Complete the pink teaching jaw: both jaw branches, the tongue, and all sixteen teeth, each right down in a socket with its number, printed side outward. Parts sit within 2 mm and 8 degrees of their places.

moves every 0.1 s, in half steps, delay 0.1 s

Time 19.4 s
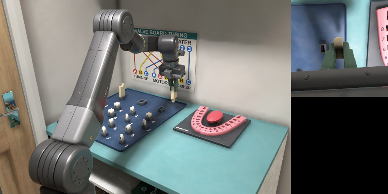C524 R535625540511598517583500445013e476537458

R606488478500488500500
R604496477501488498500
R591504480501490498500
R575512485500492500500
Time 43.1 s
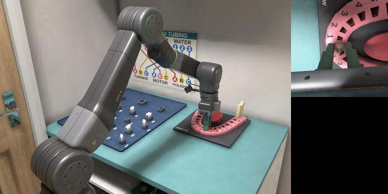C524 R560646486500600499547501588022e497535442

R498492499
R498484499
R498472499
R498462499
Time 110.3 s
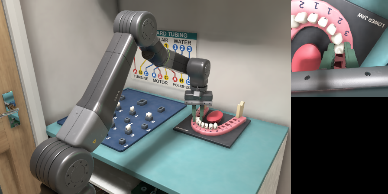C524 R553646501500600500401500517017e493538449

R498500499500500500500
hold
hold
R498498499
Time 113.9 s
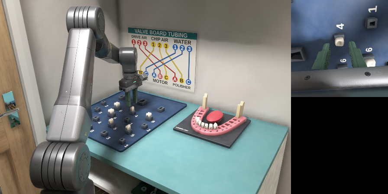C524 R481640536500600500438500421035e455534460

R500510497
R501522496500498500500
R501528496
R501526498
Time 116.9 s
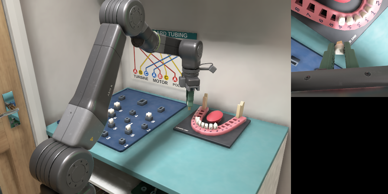C524 R550627499499600500517500402018e489530441

R598512445500464500500
R585518452498470499500
R554522469498480499500
R525522484500490500500
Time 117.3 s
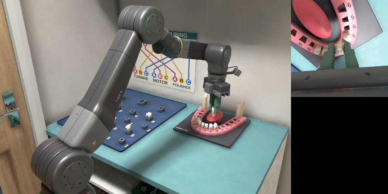C524 R569629488499600500540500408018e499534440

R508512493501496498500
hold
hold
hold
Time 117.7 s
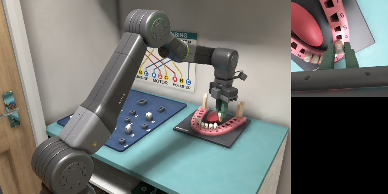C524 R573633486500600500544500410017e502536440

hold
hold
R497498500
R496498502
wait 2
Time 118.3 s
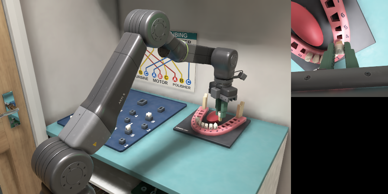C524 R573633486500600500544500410017e502536440

hold
R498514499
R498530499
R498534499
R498528499
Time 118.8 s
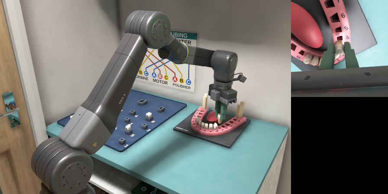C524 R573637486500600500544500410017e503538441

R497524498
R498520499
R498518499
R498516499
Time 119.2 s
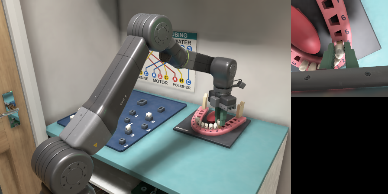C524 R573642486500600500544500410017e504540442

R497512500
R497508500
hold
hold
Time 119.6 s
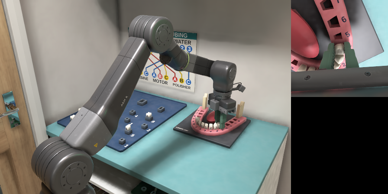C524 R573645486500600500544500410017e504541443

hold
R498500499500500500510
R498500499500500500508
hold
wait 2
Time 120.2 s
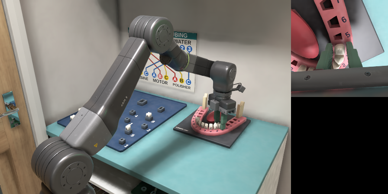C524 R573646486500600500544500410025e505541443

hold
R498492499
R497484500
R497472500
R498460499
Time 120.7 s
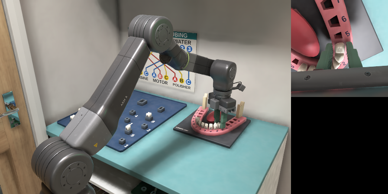C524 R573643486500600500544500410025e504540442

R486454499500504500500
R459454501500512500500
R431460505500522500512
R405468505500532500500
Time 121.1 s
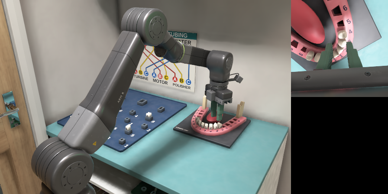C524 R564633487500600500535500406025e497532439

R388478507500538500500
R382484505500540500500
R382490505500538500500
R384494506500538500500
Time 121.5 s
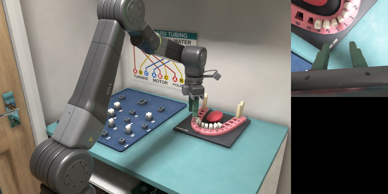C524 R539630489500600500506500400037e481522435

R384498506500540500500
R384502506500540503500
R384504506500540503500
R384506506500540500500
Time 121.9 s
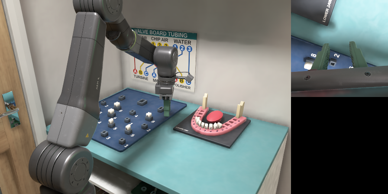C524 R513630490500600500476500403037e468516432

R385510505500538500500
R385516505502538501500
R395522505502536501500
R409526503502532501500
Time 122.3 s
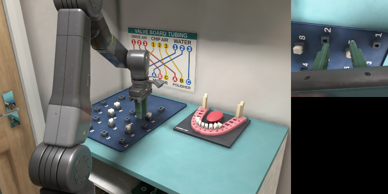C524 R488634492501600500449500414037e456514431

R435528503500524503500
R464526500499512502500
R486518499500506500500
hold
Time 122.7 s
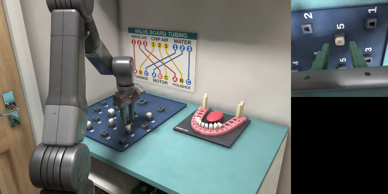C524 R479639493500600500439500421037e453514433

hold
hold
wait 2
R501500498
hold
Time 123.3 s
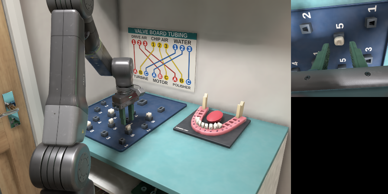C524 R479640493500600500439500421037e453515433

hold
hold
R501510498
R501524498
R500530497
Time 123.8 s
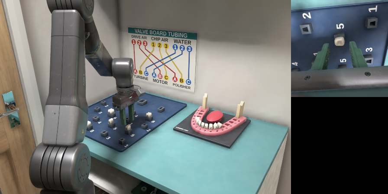C524 R479641493500600500439500421037e453515434

R500528497
R500522497
R500514497502500501462
R500506497
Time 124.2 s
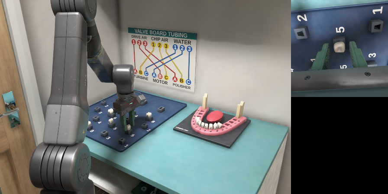C524 R479647493500600500439500421037e454517439

R500500497500500500500
hold
hold
hold
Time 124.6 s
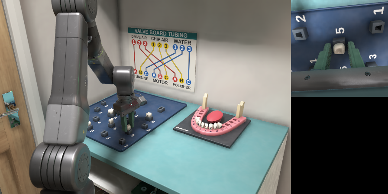C524 R479648492500600500439500421020e454518439

hold
R501492498
R501482498
R500472497
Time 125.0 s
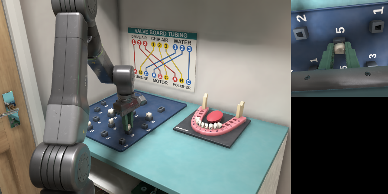C524 R479647493500600500439500421020e454517439

R504466498500498500500
R524458498500490500500
R551454496500482500500
R582456495500472500500
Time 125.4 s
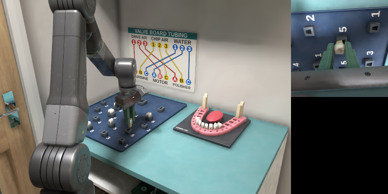C524 R483639492500600500443500418020e454515434

R603462494500462500500
R615470495500458500500
R619476493498456499500
R619480493500456497500
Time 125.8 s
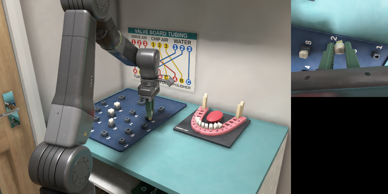C524 R506631492499600500469500405020e463515432

R619482493501456498500
R619486493500456500500
R619488493500456500500
R618492495501456498500
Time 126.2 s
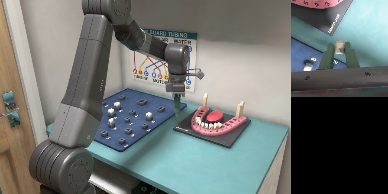C524 R536627490499600500507500400020e479521435

R619494493500456497500
R619500493500454497500
R616504496500456500500
R605512495500460500500
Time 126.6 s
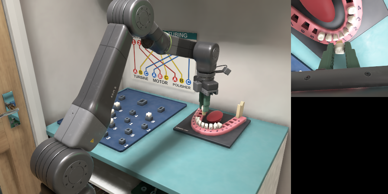C524 R560627489499600500537500407020e491528438

R588520494501466498500
R555522497501478498500
R527520498501490498500
R508512499
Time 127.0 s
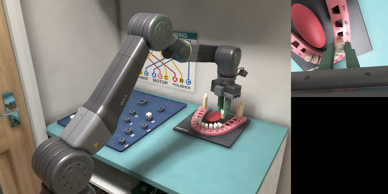C524 R576632489499600500556500417020e503539441

hold
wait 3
R496496499
R494496501
hold
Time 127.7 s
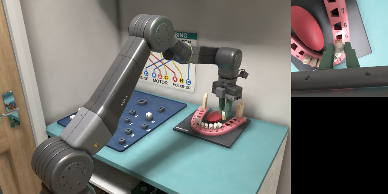C524 R577633489500600500556500417020e504540442

hold
hold
R498514499
R498530499
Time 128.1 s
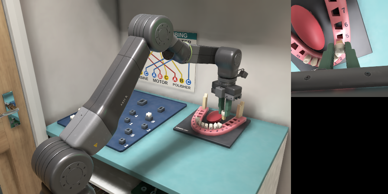C524 R577634489500600500556500417020e505540442

R498534499
R498530499
R498524499
R498520499
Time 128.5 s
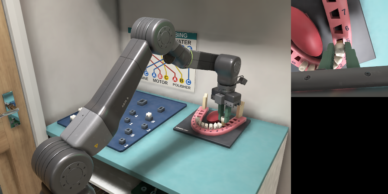C524 R577641489500600500556500417020e506542443

R498516499
R497516500
R497514500
R498510499
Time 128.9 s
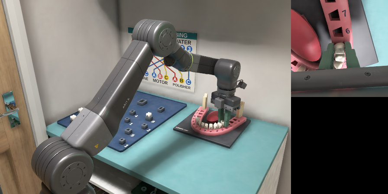C524 R577645489500600500556500417020e507544444

hold
R496500499
hold
hold
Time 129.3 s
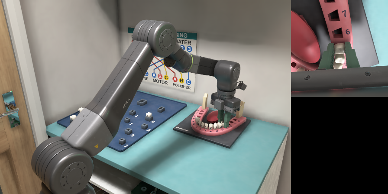C524 R577645489500600500556500417020e507545444

R497500500499500502510
R497500500500500500508
hold
hold
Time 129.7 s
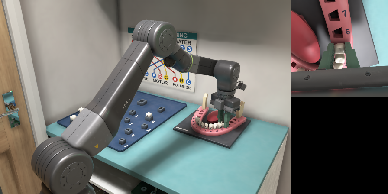C524 R577646489500600500556500417030e507545444

R498496499
R498488499
R498478499
R498466499
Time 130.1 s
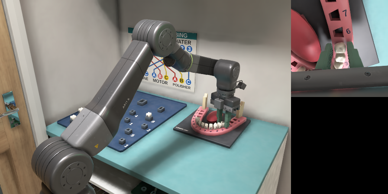C524 R577644489500600500556500417028e507544444

R493456499500498500500
R468454503500486500500
R437456510500470500510
R405464515500458500500
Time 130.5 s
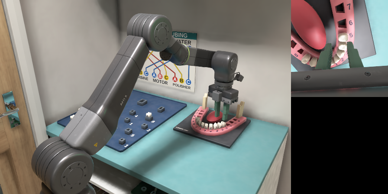C524 R572635490500600500562500422028e503540442

R385474518500448500500
R375482517499444502500
R374488519499442502500
R374492519500442500500
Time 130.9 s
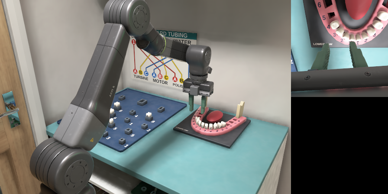C524 R547630494500600500588500452038e488528440

R374494519500444500500
R374496519500444500500
R375498517499442502500
R375502517499442502500
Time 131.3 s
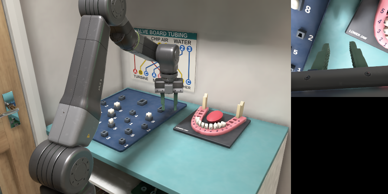C524 R519630498501600500600499495038e473520438

R375504517502444501500
R375506517502444501500
R375508517499444502500
R377512519499444502500
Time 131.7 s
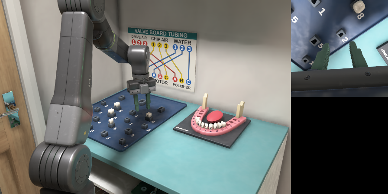C524 R487631503501600499590500544038e456517437

R380516518502444501500
R389522516502448501500
R405526512500456500500
R437528507499472502500
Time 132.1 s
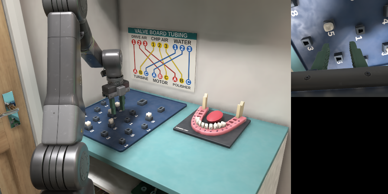C524 R463636507501600500566499575038e446517439

R469524504500486503500
R492512501
R498502499
R500498497
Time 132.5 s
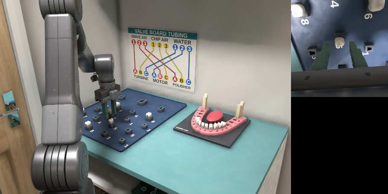C524 R459640508500600500561500579038e444519441

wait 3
R502498497
R504498495
hold
hold
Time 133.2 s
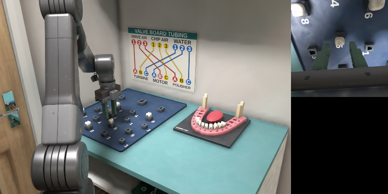C524 R459640508500600500561500579038e444518441

hold
R501512498
R501524498
R501528498
R501528496
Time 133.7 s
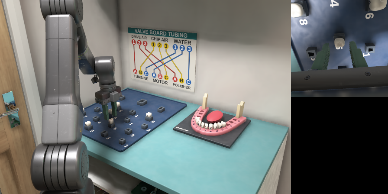C524 R459642508500600500561500579038e444520443

R501522496
R500516497500500500462
hold
hold
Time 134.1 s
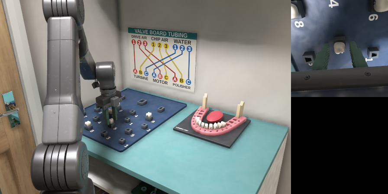C524 R459648508500600500561500579038e444522446

hold
hold
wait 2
R501492498
R501482498
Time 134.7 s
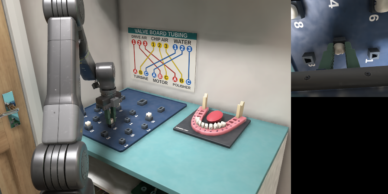C524 R459648508500600500561500579020e444522446

R500472497
R504464495
R524456496500508500500
R550452498500518500500
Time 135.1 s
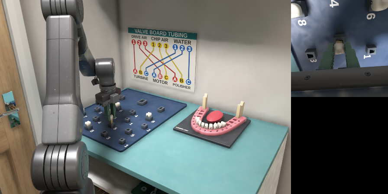C524 R460641508500600500562500579020e445519441

R580458498500528500500
R602464495500538500500
R612470496500542500500
R615474495501542498500
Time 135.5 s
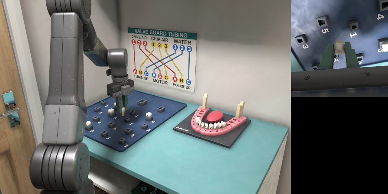C524 R479632507499600500579501561019e454517439

R616478496500542497500
R616482496498544499500
R616486496500544500500
R616488494501542498500
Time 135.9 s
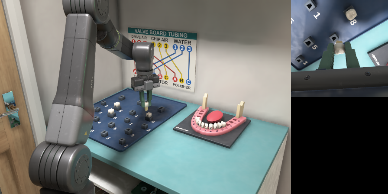C524 R505628507499600499595501532020e466521441

R616490494500542497500
R616496496498544499500
R616500496500544500500
R614504497501542498500
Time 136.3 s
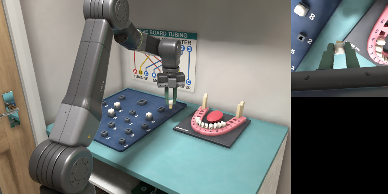C524 R528627506500600499600500503020e476525443

R602512495501538498500
R584520496501532498500
R552522498501520498500
R526520500501510498500
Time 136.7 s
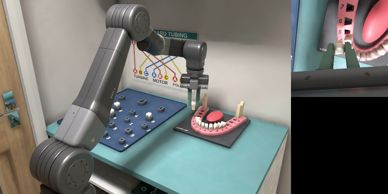C524 R551630506499600500596501474019e489534447

R508510499
hold
hold
hold
